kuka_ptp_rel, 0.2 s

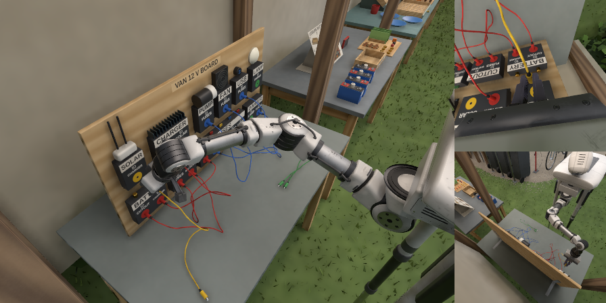R joints 3 108 -86 72 78 -89 69, 840 343 289, 50 0 -86, -1 100 0, 11. Torso joints 665. Base. Camera 328 646 946, 45 -58 -68, -80 -60 -1

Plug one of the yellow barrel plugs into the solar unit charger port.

PTP_REL {A1 -2.08, A2 -0.54, A3 -0.32, A4 -5.24, A5 -0.44, A6 0.27, A7 -3.39}
GRIP(0.0)
